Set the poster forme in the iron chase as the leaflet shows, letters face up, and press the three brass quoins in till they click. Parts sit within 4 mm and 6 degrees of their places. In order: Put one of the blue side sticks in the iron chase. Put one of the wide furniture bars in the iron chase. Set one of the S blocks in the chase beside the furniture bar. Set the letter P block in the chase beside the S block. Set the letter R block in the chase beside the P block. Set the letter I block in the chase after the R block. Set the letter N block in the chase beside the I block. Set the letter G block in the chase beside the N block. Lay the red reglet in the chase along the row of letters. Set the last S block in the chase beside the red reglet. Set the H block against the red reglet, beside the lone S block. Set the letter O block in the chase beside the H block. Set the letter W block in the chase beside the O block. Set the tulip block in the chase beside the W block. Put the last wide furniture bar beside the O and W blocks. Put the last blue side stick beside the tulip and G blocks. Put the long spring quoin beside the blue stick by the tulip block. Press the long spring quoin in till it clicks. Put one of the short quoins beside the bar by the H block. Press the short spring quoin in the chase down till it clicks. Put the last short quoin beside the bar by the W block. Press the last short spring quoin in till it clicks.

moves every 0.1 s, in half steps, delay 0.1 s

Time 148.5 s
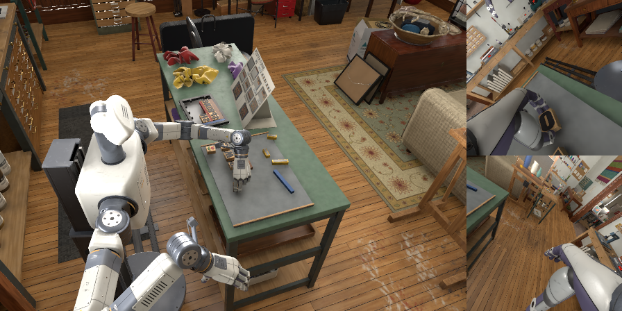C544 R508745373500600500600500508096t515488623i521606624m504606625r487607622l472604602e426729321 L519803515500600500495500600037t515480624i524428625m507428625r490459561l479460555e454777577

hold
Lr500499497l500500498
L500480500
L500456500
L490438527500490500500r500499498l500499499
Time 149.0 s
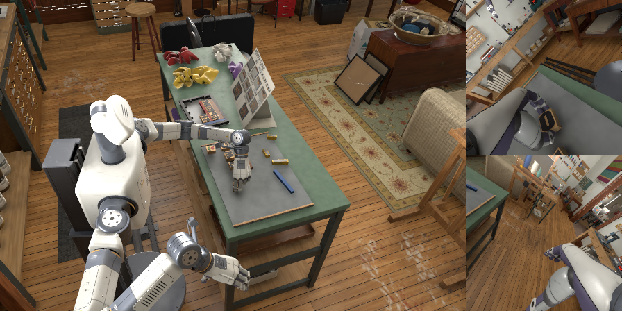C544 R508745373500600500600500508096t515488623i521606624m504606625r487607622l472604602e426729321 L519801515500600500495500600037t515480624i524428625m506428625r490459558l479460553e455775577

L474438563498474501500
L460456602497460499500
L452480620496452500500
L450496629497448499500
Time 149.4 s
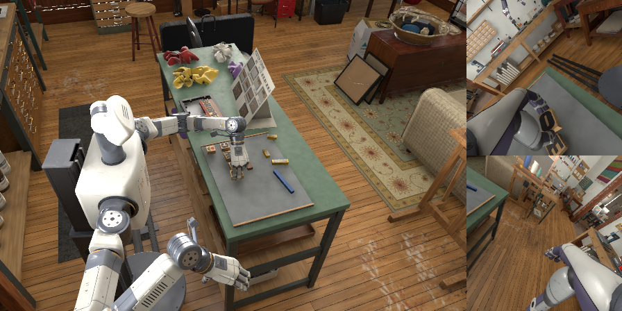C544 R508745373500600500600500508096t515488623i521606624m504606625r487607622l472604602e426729321 L514791529501600499476501597037t515480624i524428625m506428625r490458556l478459552e439767590

L451500626497448499500
L455500609497454499500
L462500587497464499500
L472500567500474500500
